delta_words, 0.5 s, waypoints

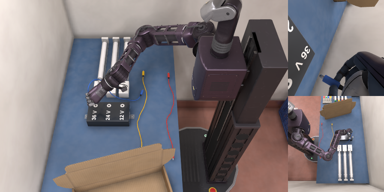R -266 1085 760, -66 69 29, -40 0 -92, 2, tips 16 29 90, 15 48 91, 5 38 52, -8 36 47, -18 35 43. Base. Camera 1211, -1 81 58, 100 1 0

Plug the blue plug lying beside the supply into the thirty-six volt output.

R right 12 down 27 away 20 tipaway 5 ccw 16 tipleft 17 close 2t501507497i502492496m500499501r500500500l501499501
